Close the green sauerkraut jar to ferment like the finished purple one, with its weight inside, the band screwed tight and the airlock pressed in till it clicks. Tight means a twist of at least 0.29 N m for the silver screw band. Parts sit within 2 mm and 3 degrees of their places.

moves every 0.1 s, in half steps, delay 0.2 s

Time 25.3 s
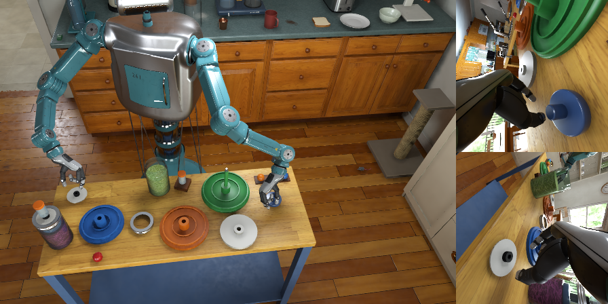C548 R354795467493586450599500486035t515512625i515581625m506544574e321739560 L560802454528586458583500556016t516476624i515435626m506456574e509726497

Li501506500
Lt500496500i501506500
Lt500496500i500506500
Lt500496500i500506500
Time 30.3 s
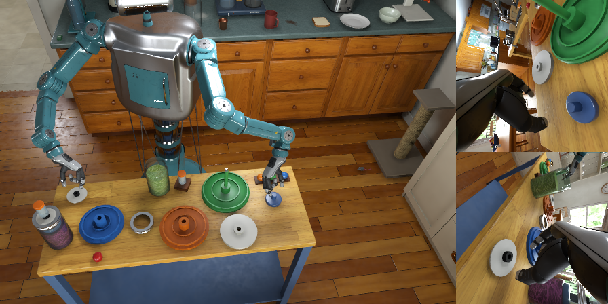C548 R354795467493586450599500486035t515512625i515581625m506544574e321739560 L562779457535587465571500570034t515487624i516420626m506456574e501706489

L496460476500492500500e480482495
L499480488500496500500e492490499
hold
hold
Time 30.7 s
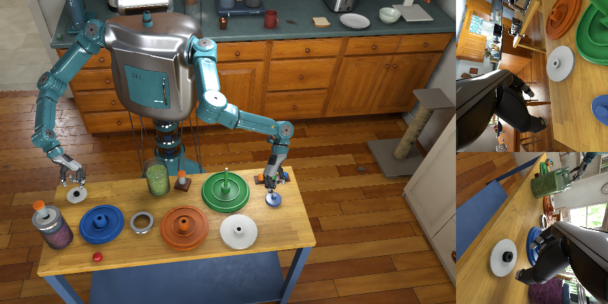C548 R354795467493586450599500486035t515512625i515581625m506544574e320739560 L561768450538587469565499576034t515487624i516420626m506456574e496700487

L500502500
hold
L504504504502500496500
L517512511505502488500
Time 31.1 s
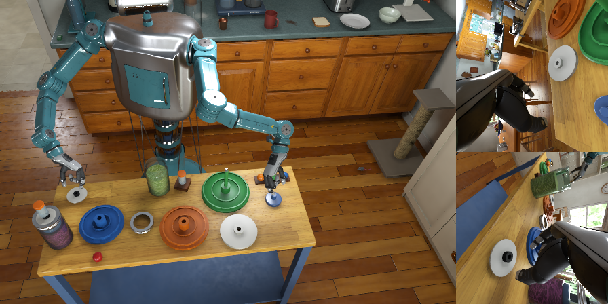C548 R354795467493586450599500486035t515512625i515581625m506544574e321739560 L561768450538587469564499577034t515487624i516420626m506456574e496700488

L534524520510506477500e506518502
L550534530518510467500e508524503
L569540543527516456500e510534505
L586540556536522443500e511548509
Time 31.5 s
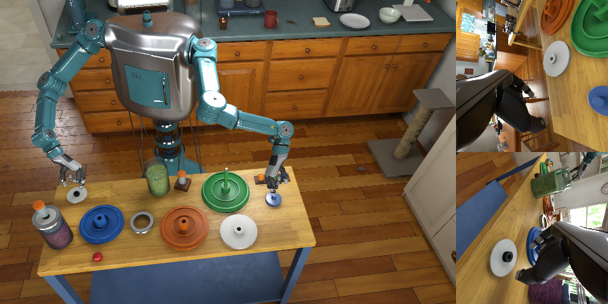C548 R354795467493586450599500486035t515512625i515581625m506544574e321739560 L567771454547584473566487574034t515487624i516420626m506456574e497704488

L601538569543526435500e511558513
L614528576553534428500e513562517
L624514581562542421500e518568523
L628494583574550416500e518572529
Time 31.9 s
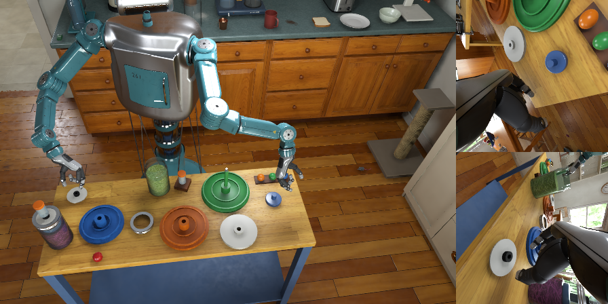C548 R354795467493586450599500486035t515512625i515581625m506544574e321739560 L588779467576563483561440551034t515487624i516420626m506456574e500716491

L628476579586556415500e521576537
L621456567596560415500e525578544
L608442550606562416500e528576550
L592434529618564417500e530572558
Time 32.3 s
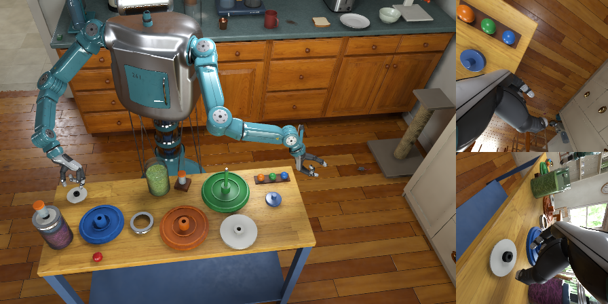C548 R354795467493586450599500486035t515512625i515581625m506544574e321739560 L616775484594521473518403484034t515487624i516420626m506456574e506732499

L573432509626564419500e533568566
L551440488628562420500e533562570
L528456472630558420500e535556574
L509474461630554420500e536548578
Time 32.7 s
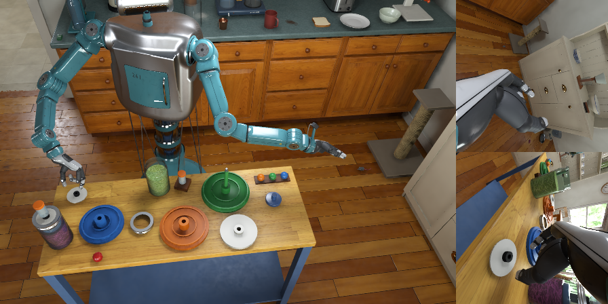C548 R354795467493586450599500486035t515512625i515581625m506544574e321739560 L634760488580508440447461425034t515487624i516420626m506456574e513746512

L493492456628552420500e538540579
L481508459622550419500e540530579
L471520464614550417500e542520577
L464528471602550420500
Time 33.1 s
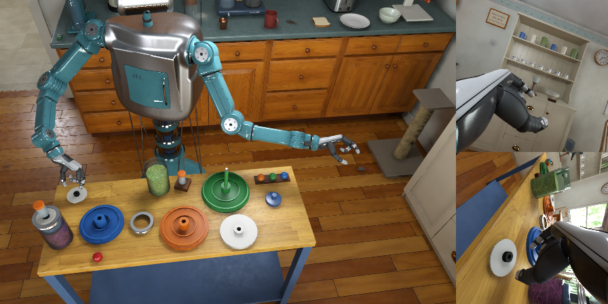C548 R354795467493586450599500486035t515512625i515581625m506544574e321739560 L635757479564534431430563466034t515487624i516420626m506456574e521755529

L460532479589550425500
L459538487575548434500
L462542495566546441500
L464544503556542450500
